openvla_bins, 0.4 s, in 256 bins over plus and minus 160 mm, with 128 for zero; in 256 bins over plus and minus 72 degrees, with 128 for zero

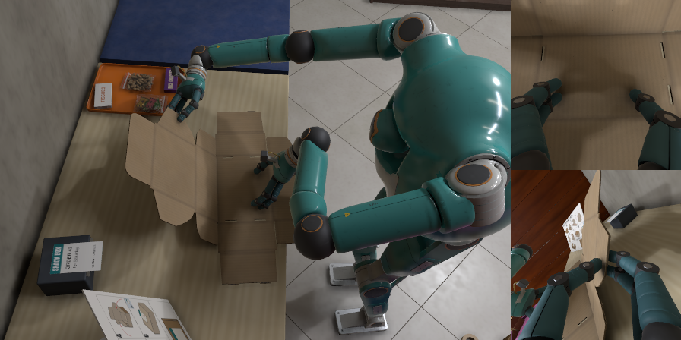R -206 -144 1387, -20 83 -52, -81 15 56, 0, tips 0 1 142, 12 18 146, -12 15 145. L 8 46 1385, -60 50 62, -1 -78 63, 100, tips 0 59 145, 12 -57 147, -12 -59 146. Base. Camera 1171, 4 -58 -81

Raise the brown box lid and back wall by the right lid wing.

131 117 135 128 128 128 21 128 116 131 128 137 130 128 137 130 128 128 128 128 128 128 172 128 128 128 128 128 128 128 128 128 128 128 128
